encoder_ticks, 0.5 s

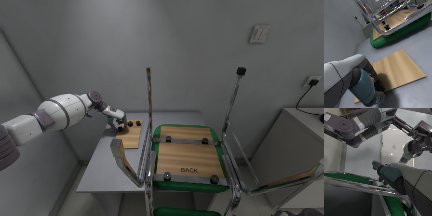R joints 10 22 23 97 111 -100 -153, 441 -319 696, 62 69 -37, -61 72 33, 0, tips 83 118 98, 33 101 130, 7 105 137. L joints 98 38 -82 53 117 -65 -77, 875 278 776, 0 -1 -100, -17 98 -1, 22, tips 21 -29 153, 22 -88 154, 9 -55 92. Torso joints 429. Base. Head 0 35. Camera 227 0 1399, 81 0 -58, 0 -100 0
2161,2303,2305,3157,3312,908,302,0,83,118,98,33,101,130,7,105,137,3164,2477,1119,2650,3382,1309,1169,22,21,-29,153,22,-88,154,9,-55,92,429,0,0,2048,2049,2451

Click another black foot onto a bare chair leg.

2161,2303,2305,3157,3312,908,302,0,84,118,99,33,101,130,7,105,137,3164,2476,1119,2650,3382,1310,1170,13,21,-32,153,23,-82,154,9,-55,92,429,0,0,2048,2049,2452
